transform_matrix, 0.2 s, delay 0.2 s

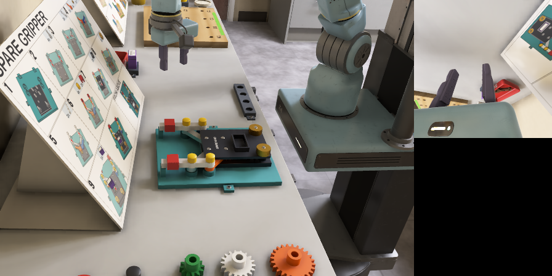R 539 137 937, 0 0 -100, 80 59 0, 47. Camera 583 1030 1337, -14 -82 -55, -99 12 7
matrix: -0.594 0.804 -0.003 0.539 0.804 0.594 0.004 0.137 0.005 0.000 -1.000 0.937; gripper: 0.047

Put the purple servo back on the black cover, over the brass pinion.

matrix: -0.936 0.352 0.000 0.588 0.352 0.936 0.000 0.062 0.000 0.000 -1.000 0.932
